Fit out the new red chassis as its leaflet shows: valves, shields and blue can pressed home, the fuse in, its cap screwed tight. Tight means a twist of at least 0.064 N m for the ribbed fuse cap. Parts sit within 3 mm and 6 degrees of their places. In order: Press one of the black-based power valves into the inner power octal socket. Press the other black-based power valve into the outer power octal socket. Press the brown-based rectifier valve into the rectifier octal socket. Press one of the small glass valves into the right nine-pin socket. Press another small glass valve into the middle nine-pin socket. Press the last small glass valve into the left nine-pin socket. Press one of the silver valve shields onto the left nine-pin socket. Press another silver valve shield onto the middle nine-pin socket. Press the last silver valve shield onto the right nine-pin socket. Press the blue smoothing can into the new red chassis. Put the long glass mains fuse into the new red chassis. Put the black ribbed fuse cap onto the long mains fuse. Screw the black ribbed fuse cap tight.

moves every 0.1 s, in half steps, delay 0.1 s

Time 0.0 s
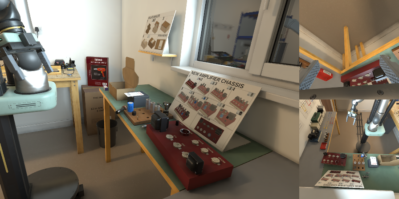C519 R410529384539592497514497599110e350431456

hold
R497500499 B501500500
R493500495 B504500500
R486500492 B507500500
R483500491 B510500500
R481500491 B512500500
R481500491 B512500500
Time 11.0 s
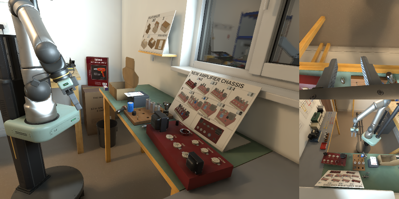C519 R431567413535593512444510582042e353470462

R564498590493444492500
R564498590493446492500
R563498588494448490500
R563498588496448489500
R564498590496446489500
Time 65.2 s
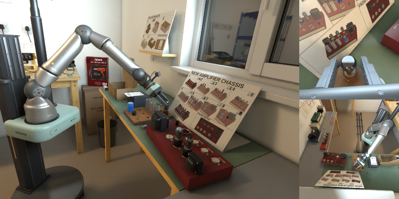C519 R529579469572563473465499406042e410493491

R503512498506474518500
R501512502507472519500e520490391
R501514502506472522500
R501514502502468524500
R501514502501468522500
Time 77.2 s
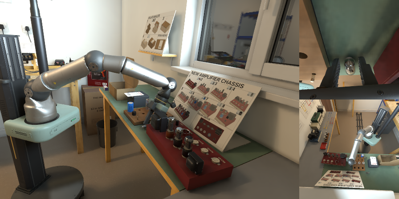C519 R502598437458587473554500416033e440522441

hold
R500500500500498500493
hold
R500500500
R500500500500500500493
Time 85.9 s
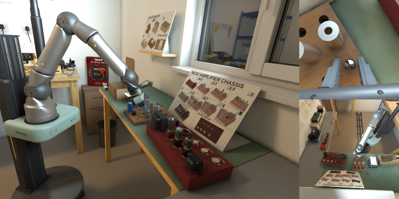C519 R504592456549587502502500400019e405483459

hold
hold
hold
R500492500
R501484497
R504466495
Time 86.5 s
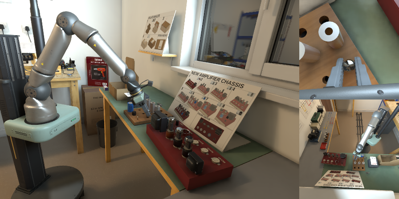C519 R504590456550587501502500400019e405483459

R507448491
R512432481
R521422472
R528418461
R534420452
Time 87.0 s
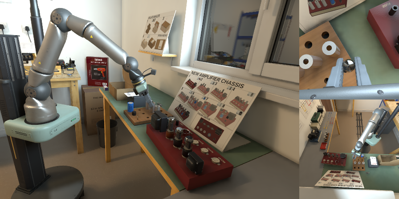C519 R508573451550587501502500400019e399480458

R541428444
R544438437500502500500
R548450432500508500500
R551458429500512500500
R552472426500514500500
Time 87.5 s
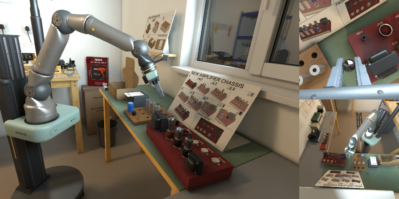C519 R520556434549587500498500400019e404482453

R552482423500518500500
R553492425500518500500
R554502422498518501500
R555514419500520500500
R556526421499522498500
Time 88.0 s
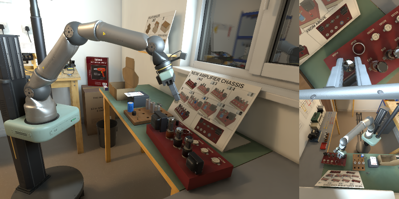C519 R536553410547588491480500402019e422497445

R554542422499522498500
R550554427499522498500
R543566435499520498500
R535570449499518498500
R526570462499516498500
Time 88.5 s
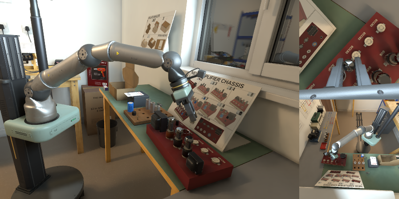C519 R547567393545588482462500407019e436516437

R515564475499512498500
R507544489499508498500
R502526496
R500510500
hold
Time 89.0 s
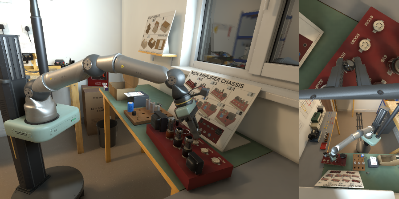C519 R550580388544587478455500411019e441526435

hold
R500500500
R502504499499502498500
R502506499
R500508500
R500508500
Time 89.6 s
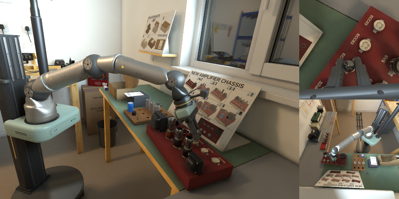C519 R551581388545587477454500411019e441526435

R500508500
hold
hold
R498506501501500502500
R498504501
R498504501501498502500
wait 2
R498498501500504500500
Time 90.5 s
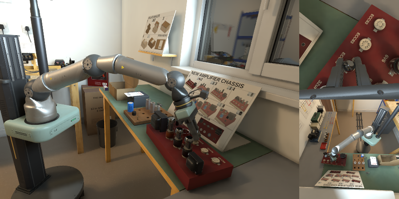C519 R551581388544587478455500411019e441526435

R499498498
hold
R501500497500498500500
R502502499500496500500
hold
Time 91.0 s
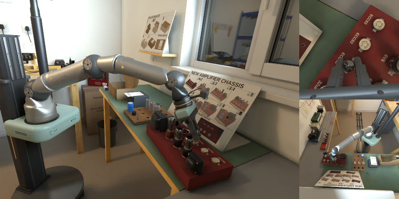C519 R550581388544587477454500411019e441526435

R500504500500502500500
hold
hold
hold
R500504500
R500510500
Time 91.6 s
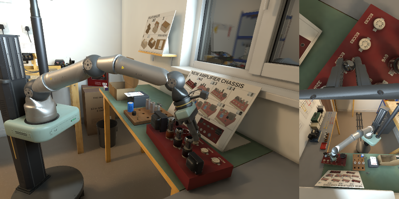C519 R551582388544587477454500411019e441526435

R501514502
R501522502
R500530500
R500536500
R500538500
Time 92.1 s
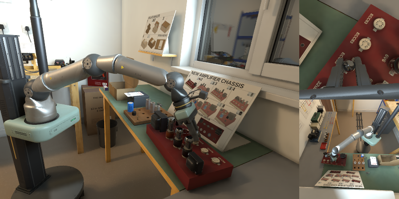C519 R550582388545586477454500411019e441525436

hold
R500532500
R500526500
R500518500
R500508500
R500500500
R500496500
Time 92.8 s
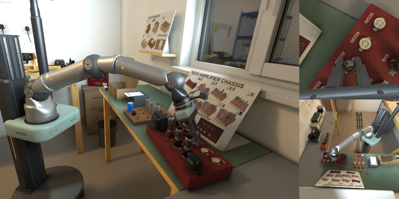C519 R550582388544587477454500411019e441526435

R500494500
hold
hold
R500494500500498500514
hold
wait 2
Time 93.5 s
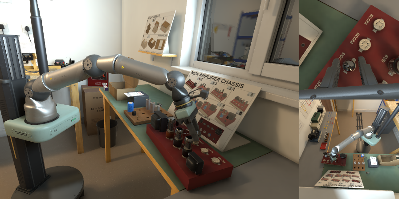C519 R550581388544587477454500411033e441526435

R498498501
R495490503
R489478509498498501500
R484464512497494502500
R478452518494488506500
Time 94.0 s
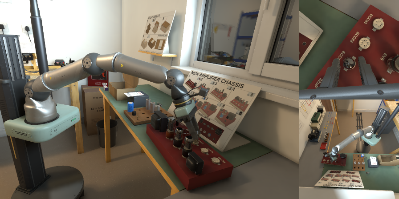C519 R549579389544587477455500411033e440523436

R475448524490478511500
R473444537486468515500
R466442548482462517500
R456444560482458517500
R449450567483456519500
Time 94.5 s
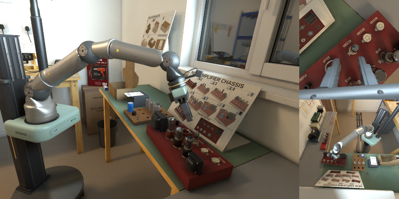C519 R542564397540589478478485403033e433510441

R446458573482454520500
R443466577483454519500
R441472578484456521500
R440480579486456520500
R440488584487456517500
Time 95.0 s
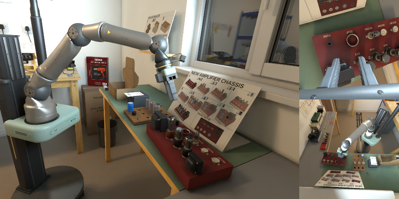C519 R525552420532592479529469410033e416491453

R440494579487458517500e451462535
R440500584488456519500
R438504585488456519500
R436508584488454519500
R437516586490454518500
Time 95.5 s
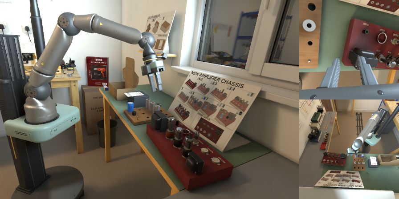C519 R510552441527594479565467432033e405483460

R440524584491454519500
R441528581491454519500
R443534580492454518500
R445540576493456516500
R447550572493454516500
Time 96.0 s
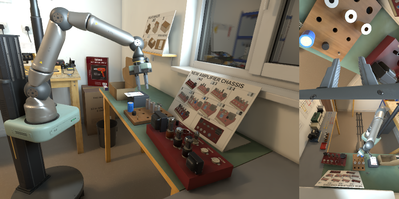C519 R493559464519596480593476471033e395478464

R449556567494452517500
R453564562495454519500
R457572557495454519500
R464574549496454516500
R473576537496458514500
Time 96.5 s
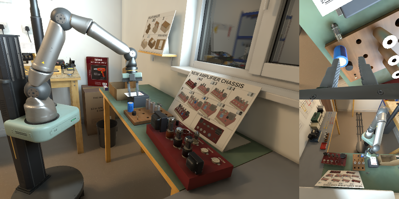C519 R479575483511598481598492517033e395478468

R481564523499470510500
R491542512500482507500
R497520502
R500508500500498500500
hold
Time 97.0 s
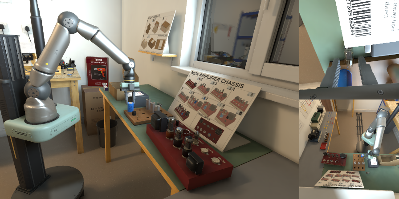C519 R475590488508598482591500540033e401481470

R500500500
hold
R500502500
R500504500
R502512499
R501518497501500502500
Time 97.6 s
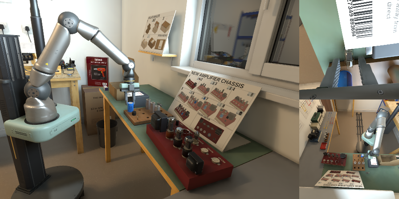C519 R475591488508598482591500541033e402482470

R501522495
R501524495
R502522496
R501514497
R500506500
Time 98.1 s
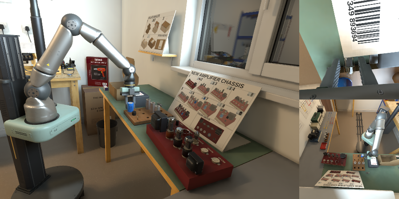C519 R475596487507598482591501541033e405483470

R500502500
hold
R500500500500500500493
hold
R500500500500500500493
hold
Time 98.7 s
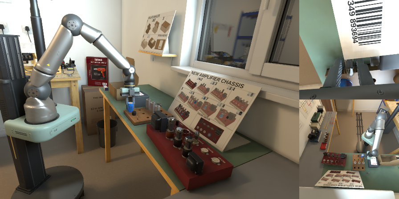C519 R475597487507598482591501541021e405484470

R500500500500500500493
hold
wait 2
R500494500502500499493
R500486500502500499504
R500478500501496502500
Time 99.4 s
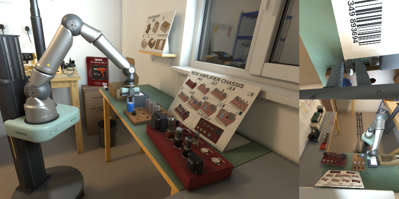C519 R475596487508598483591500541020e404483469

R498476501500492504500
R491482501505486509500
R487492501510478513500
R481500499513470518500
R478502501515464521500
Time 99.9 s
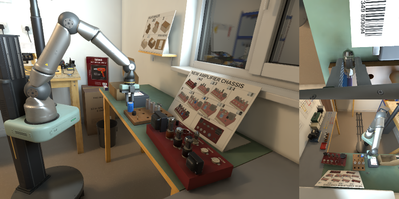C519 R473592487503599488586504551020e403482466

R475502501518462522500
R473504502521462520500
R475506501522462517500
R477508500522462517500
R481512499520468514500e517510481
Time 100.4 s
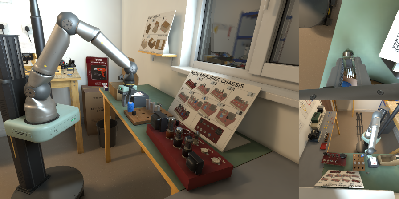C519 R467593488486599503561506579020e406483458

R487518501515476510500
R492524502509486507500
R497526499504494502500
R498520501
R500510500
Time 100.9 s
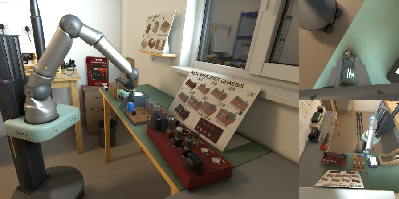C519 R463598488476597511544501590020e411486455

hold
hold
R500506500501500502513
hold
hold
hold
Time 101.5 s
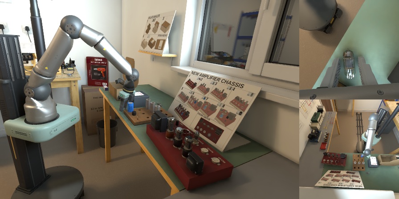C519 R463599488476596511544500590033e411487454

R500500500498500497500
R500500500495500491500
R500500500492500482500
R498500501487500473500
R498498501483500466500
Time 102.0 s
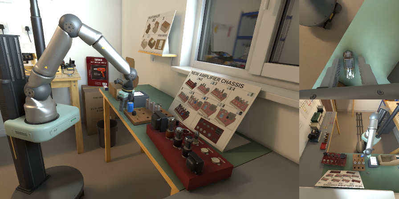C519 R463599488483598508544500590033e408485456

R500498500480500461500
R500498500481500460500
R498496501481500460500
R499496498481500460500
R498498501480500461500
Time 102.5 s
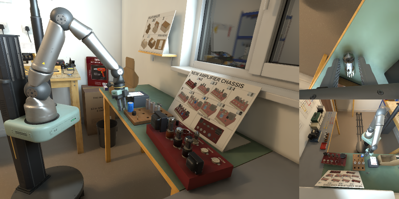C519 R463599488519598490544500590033e394478466

R498498501480500461500
R497496502482500462500
R498496501486500469500
R501498502490500478500
R503500501495500487500
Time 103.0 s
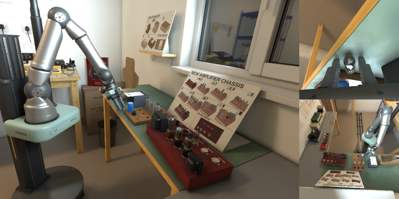C519 R462598488550583475544500590033e386476477

hold
hold
hold
R500498500
hold
hold
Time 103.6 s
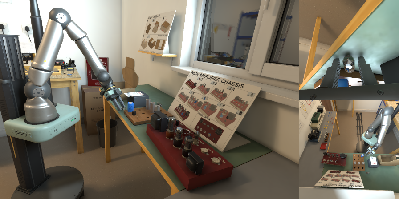C519 R462598488555579473544500590033e386477478

R500500500500500500493
hold
R500500500500500500493
hold
R500500500500500500493
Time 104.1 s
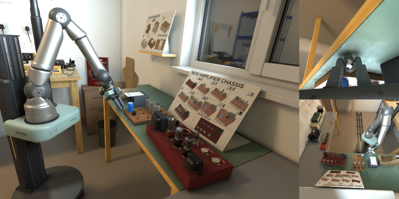C519 R462598488555579473544500590020e386477478

hold
R500500500500500500493
R500500500500500500504
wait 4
R500492500
R502482499500502500500
R503466498508506498500
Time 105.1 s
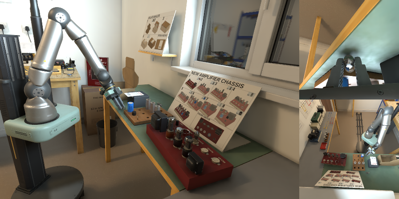C519 R463597488555579473544500590020e386476478

R505452497516510495500
R509436495527516491500
R516428491538524489500
R521426485545528490500
R527428482548528491500
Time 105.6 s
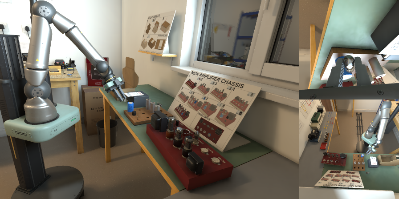C519 R466579486558581486559471576020e371471465

R529436478545528494500
R533444476545526497500
R536452474545526497500
R537458472544526500500
R537468469543526503500
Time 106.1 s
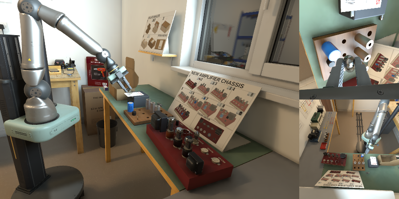C519 R474565480559580504571445543020e364470460

R539476468541524504500
R542482469541524504500
R545490467545526506500
R546500464549526508500
R548508463550526510500
